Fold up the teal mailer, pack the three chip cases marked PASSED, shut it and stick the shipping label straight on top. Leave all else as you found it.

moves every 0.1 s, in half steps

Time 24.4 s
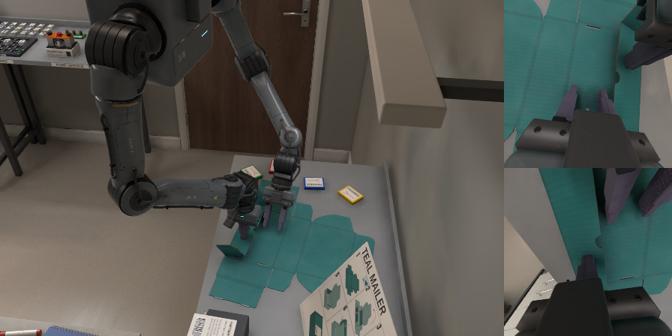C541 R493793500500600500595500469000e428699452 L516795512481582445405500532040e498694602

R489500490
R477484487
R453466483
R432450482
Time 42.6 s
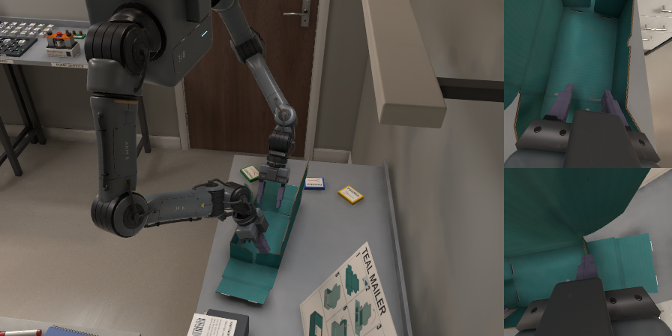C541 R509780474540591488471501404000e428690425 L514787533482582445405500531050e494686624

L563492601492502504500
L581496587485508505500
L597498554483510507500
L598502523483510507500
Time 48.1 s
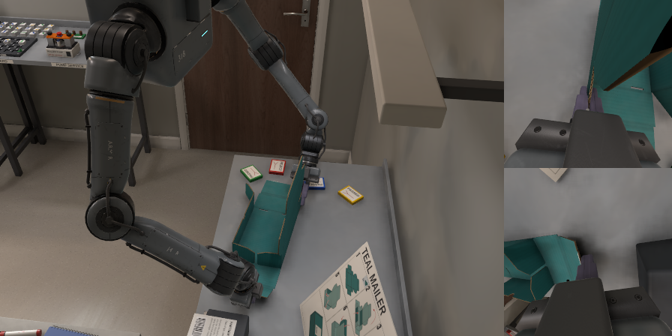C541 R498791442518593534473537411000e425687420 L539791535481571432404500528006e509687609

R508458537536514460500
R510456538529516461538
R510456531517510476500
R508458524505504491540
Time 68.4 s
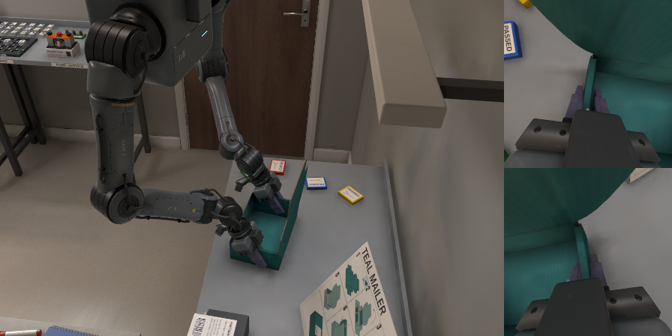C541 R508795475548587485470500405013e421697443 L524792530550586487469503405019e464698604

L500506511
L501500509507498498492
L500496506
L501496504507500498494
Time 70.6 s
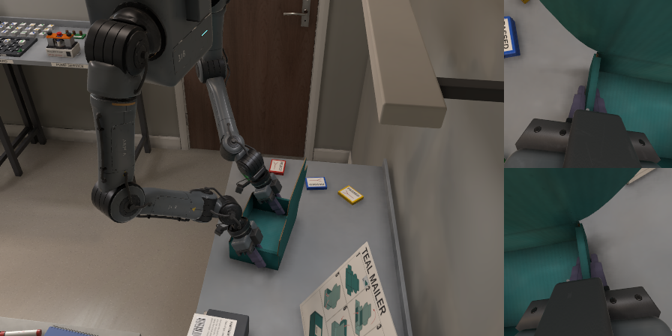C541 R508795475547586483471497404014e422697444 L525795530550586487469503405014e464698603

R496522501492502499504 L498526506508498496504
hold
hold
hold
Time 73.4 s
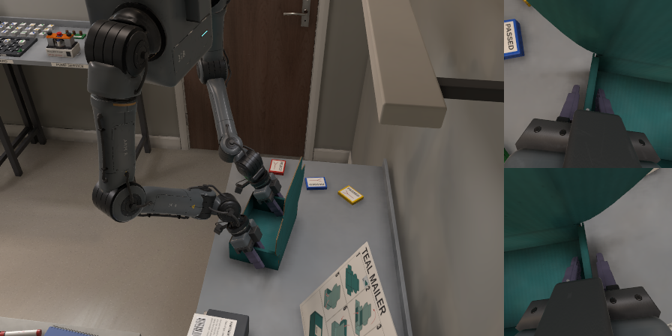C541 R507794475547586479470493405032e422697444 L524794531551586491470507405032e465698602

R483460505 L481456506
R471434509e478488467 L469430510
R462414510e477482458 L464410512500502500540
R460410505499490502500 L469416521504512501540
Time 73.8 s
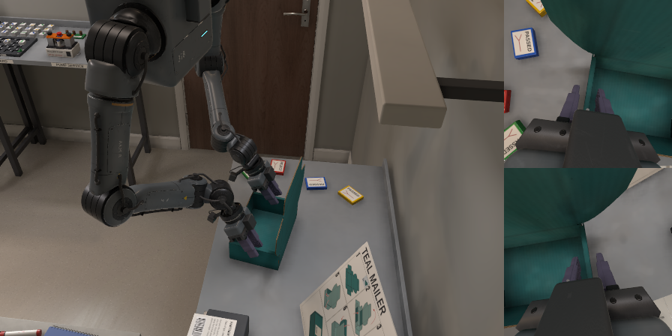C541 R501780477547586479470494405032e417694437 L519779533551586490469507405032e461696610

R458422498499478502500 L480436533508526501540
R460440481501460504500 L497464544514546503540
R459458472502444507500 L511488553518560504540
R462464465502434505500 L514500556519566505540
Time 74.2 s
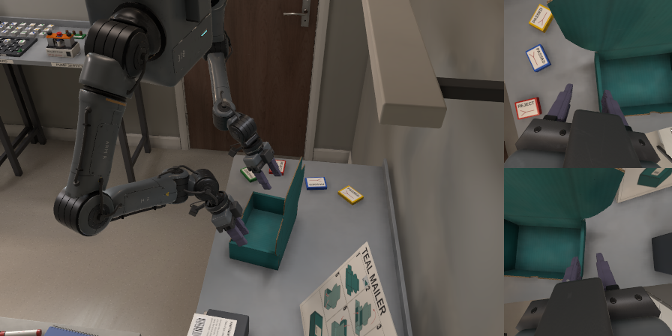C541 R492766474548587493498493400032e409683419 L517770542544588483441514420063e467688628

R459466466502430505500e493402389 L507504558519568505531
R457468465502428507500 L493508555519566505500
R457468465501428509500 L483512553519566505500
R455470465503430510500 L473516550521568507500
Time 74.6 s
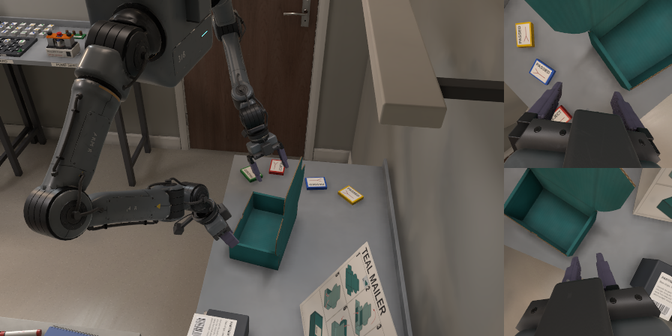C541 R483758466541589518549495413032e409662399 L516771553531592477410521462094e478676642

R457472465503436510500 L471518551521568506500
R468476471502450507500 L467518550521570506500
R477486481502466505500 L467518550521570507500
R488494491501484503500 L469516551521572507500
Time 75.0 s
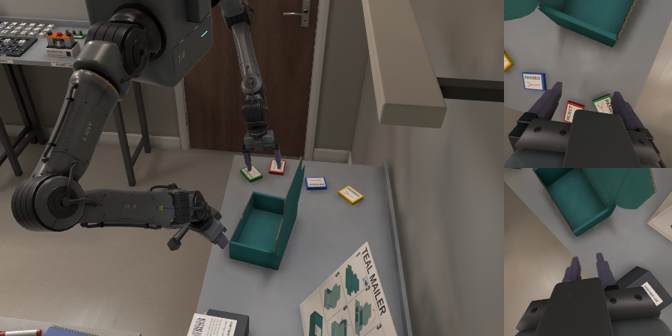C541 R476753461527591533578499437032e411650391 L509775565515597480403519517094e486669647

L470516549521572506500
L467516550521570506500
L468516548521568506500
L471522545519560505500
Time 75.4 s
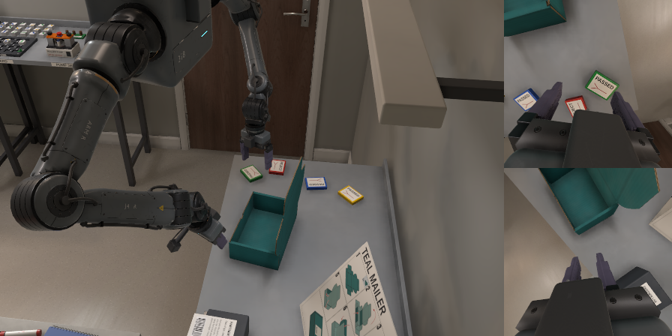C541 R476753460526591533579500439032e411650391 L502778576504600492426508567094e491666648

L473528539516552504500
L482530526509536503500
L491528514506518502500
L496518505
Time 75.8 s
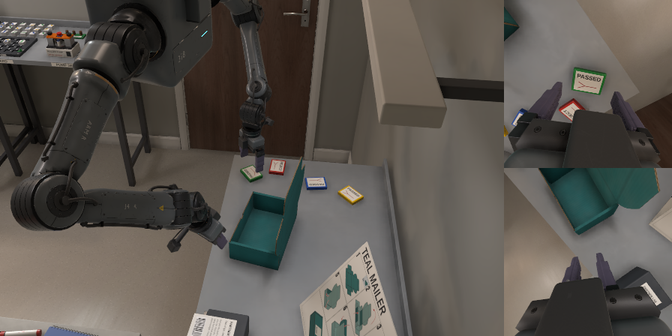C541 R476753460526591533579500439032e411650391 L498785582500600499448500585094e493668646

L499506502
hold
hold
hold
hold
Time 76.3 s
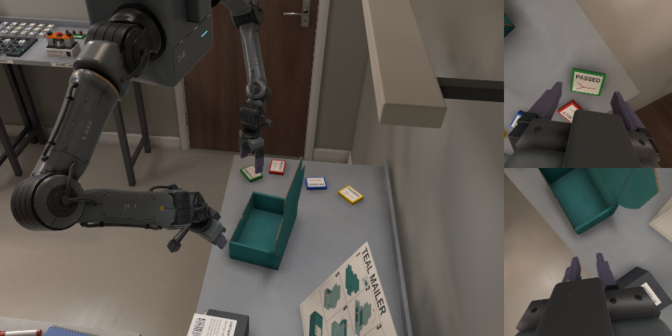C541 R476753460526591533579500439032e411650391 L498785582500600500448500585094e492669646

L501526498
L503550497
L501550496
L500538500
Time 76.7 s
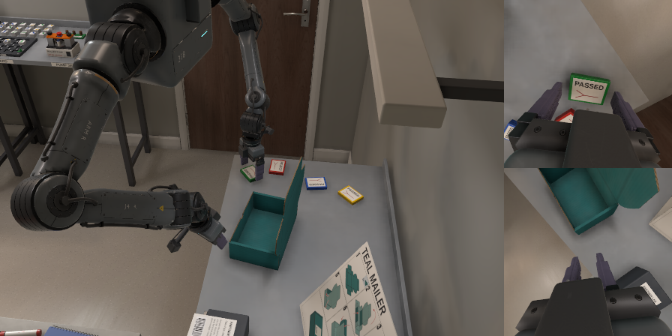C541 R476753460526591533579500439032e411650391 L498794582500600500448500585094e491673642

L502526501
L500514500
L500506500
hold
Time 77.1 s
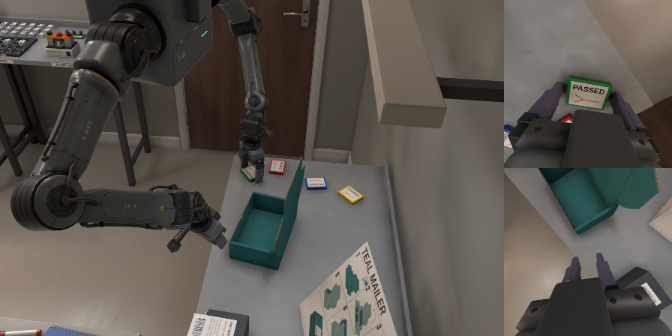C541 R476753460526591533579500439032e411650391 L498797582500600500448500585094e491675640

hold
L501498498500500500477
hold
hold
hold
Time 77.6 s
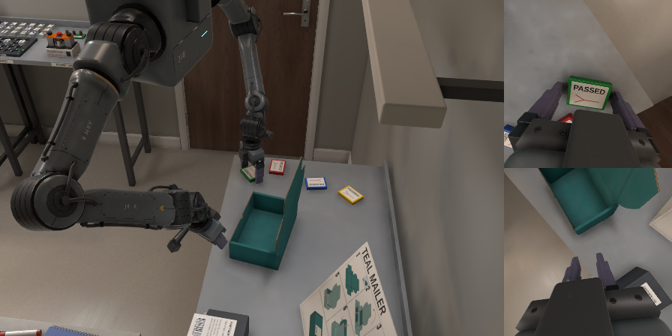C541 R476753460526591533579500439032e411650391 L498797581500600500448500585094e491675640

hold
hold
hold
hold
hold
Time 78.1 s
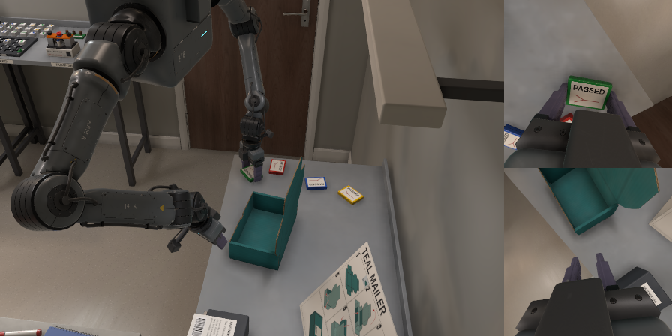C541 R476753460526591533579500439032e411650391 L498797581500600500448500585073e491675640

L500490500
L500474500
L501450503
L501432503
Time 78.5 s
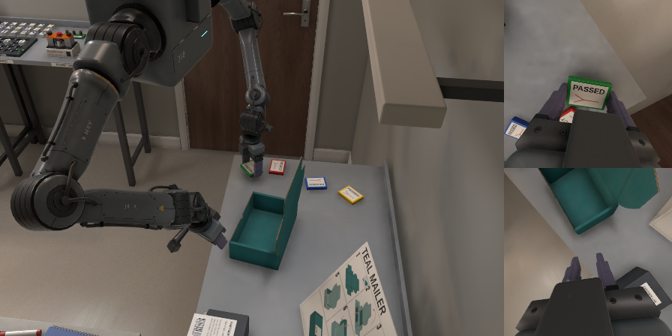C541 R476753460526591533579500439032e411650391 L499789582500600500448500585073e492672643

L500432500
L498444499
L500468500
hold
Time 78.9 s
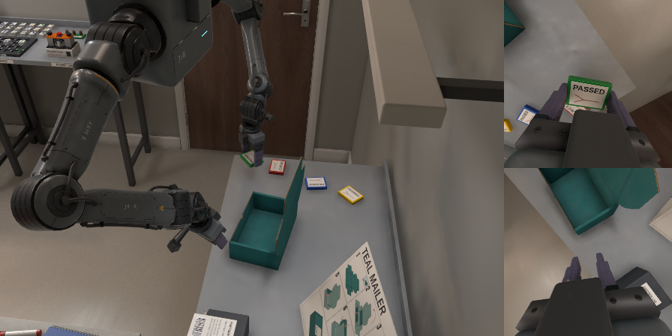C541 R476753460526591533579500439032e411650391 L498779582500600500448500585073e493666648

hold
L500500500
L501498496
L511494483500496500500e510508489
L526490465500492500500
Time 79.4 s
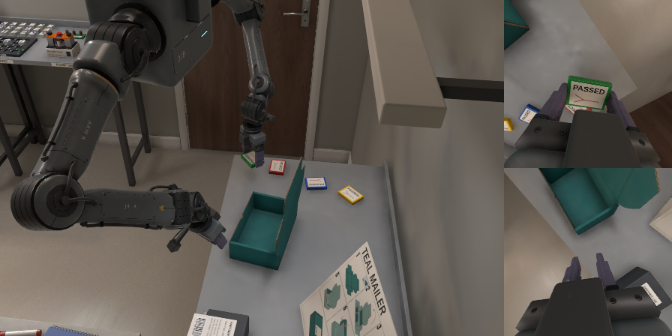C541 R476753460526591533579500439032e411650391 L500778579500600500446500584073e494666647

L543484439502486501500
L554478420502480501500
L563476408500476500500
L562476405500476500500
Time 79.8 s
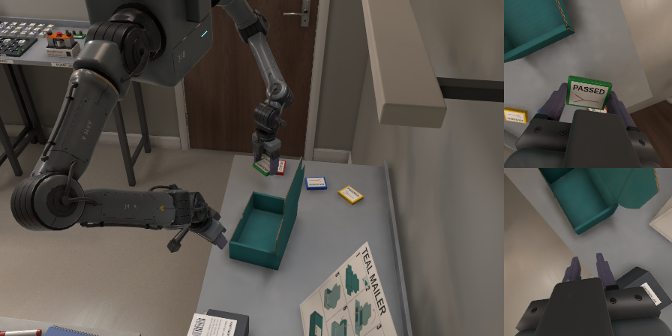C541 R476753460526591533579500439032e411650391 L512774561500600500434500575073e497677636

L554476403500476500500
L540480400500478500500
L512488396500478500500
L485494393502476501500
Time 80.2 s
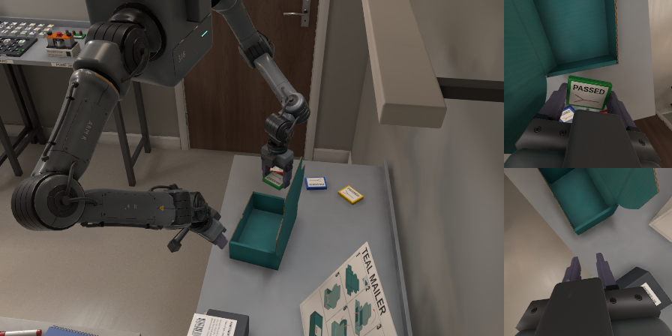C541 R476753460526591533579500439032e411650391 L518770539500600500422500562073e501689614

L470498389502476501500
L469498387500476500500
L468498389500476500500
L468500389500476500500
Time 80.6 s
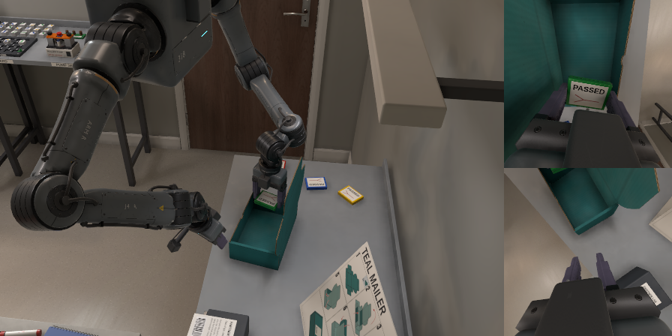C541 R476753460526591533579500439032e411650391 L511770514500600500411499546073e498696591

L466500388500478500500
L467502392500478500500
L473520410500482500500
L481546436500486500500
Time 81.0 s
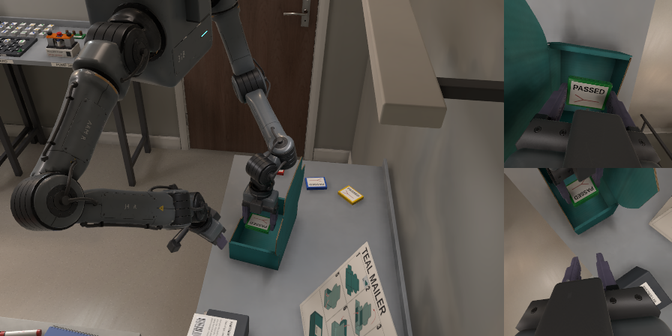C541 R476753460526591533579500439032e411650391 L504773492499600501405499532073e496696571

L491576467498492499500
L498596489
L503584503
L503560503498500499500
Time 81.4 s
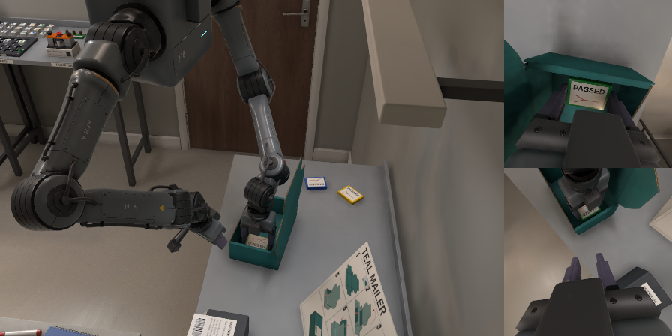C541 R476753460526591533579500439032e411650391 L504791490499600501405499530073e500693564

L501540503
L499528502
L500516500
L502510501498500499514
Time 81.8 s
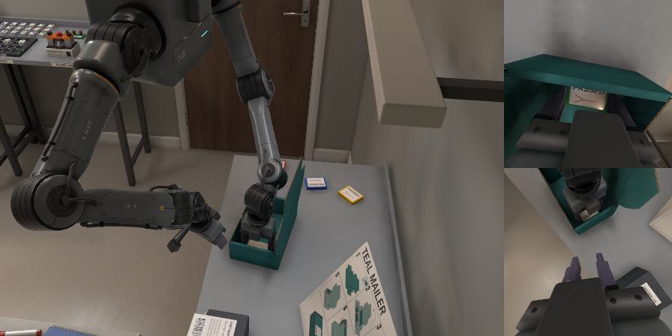C541 R476753460526591533579500439032e411650391 L504796490499600500405499530073e500693562

L502504501
hold
hold
hold
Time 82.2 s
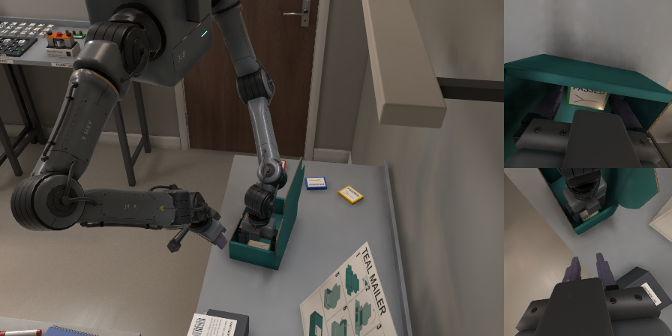C541 R476753460526591533579500439032e411650391 L504796490500600500405500530087e500693562

hold
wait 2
L498478499
L498450499
L499416502502500501500
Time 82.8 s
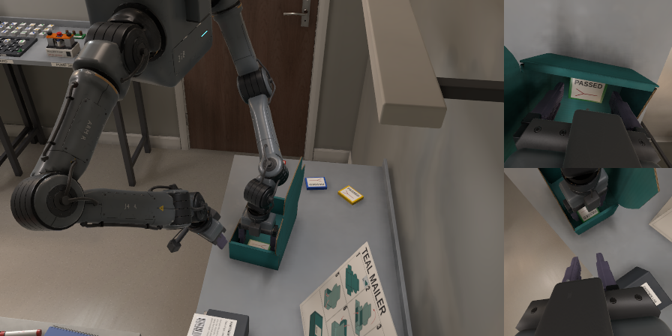C541 R476753460526591533579500439032e411650391 L504789490500600500405500530087e500693565

L502396507502500501507
L509406527
L516434557501498498500
L525468590503494499500
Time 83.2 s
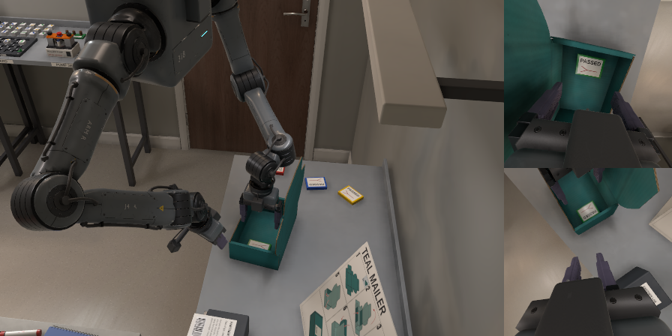C541 R476753460526591533579500439032e411650391 L506771498500600499404501529094e495697574

L532492611502494501500e488506585
L537502622502494501500
R502500501 L536502624502492501500
L532502622500492500500
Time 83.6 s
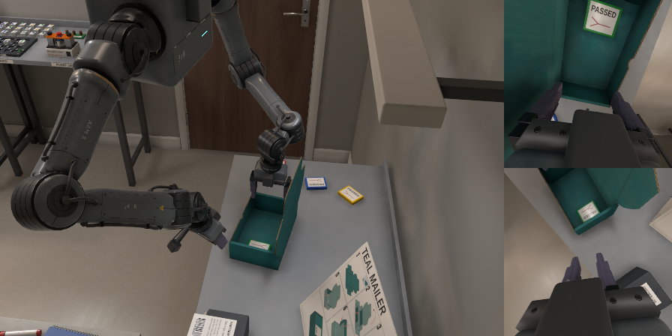C541 R476753460526591533579500439032e411650391 L514771524500600500403500523094e493697594

L533502620500494500500
L535504621500494500500
L536506619500492500500
L535510621500492500500
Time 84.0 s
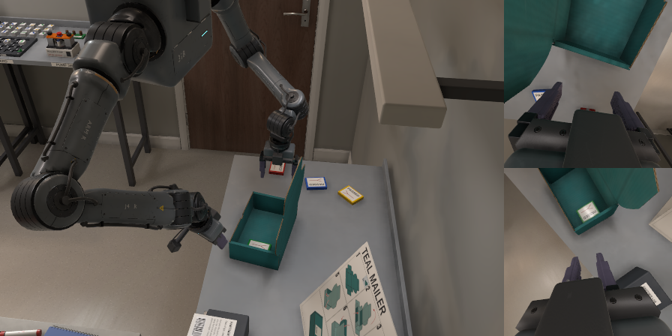C541 R476753460526591533579500439032e411650391 L522772551500600500402500518094e494690618

L536512617500494500500
L542512609500494500500
L550514592500494500500
L569520550500494500500
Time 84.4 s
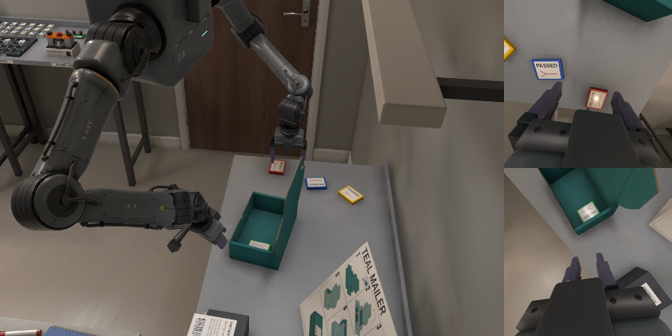C541 R476753461526591533579500439032e411650391 L532775573500600500401500514094e495679634

L591524507500492500500
L601530479500492500500
L595534473500494500500
L567536479
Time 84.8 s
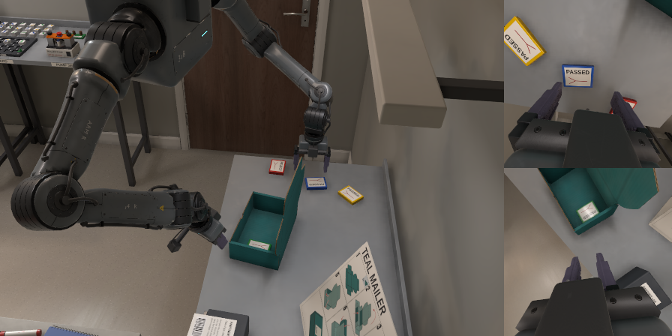C541 R476753460526591533579500439032e411650391 L553782569500600500400500509094e504683623

L536534488
L512522496
hold
hold
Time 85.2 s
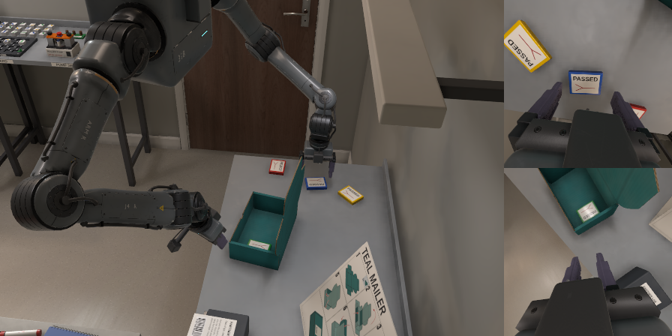C541 R476753460526591533579500439032e411650391 L555785568500600500400500509094e507684618

hold
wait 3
L499498502
hold
hold
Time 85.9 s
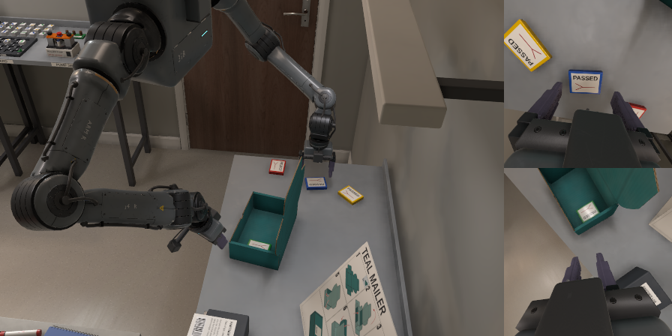C541 R476753460526591533579500439032e411650391 L555785568500600500400500509094e507684618

hold
L501526498500484500500
L503550497500470500500
L501552496500478500500
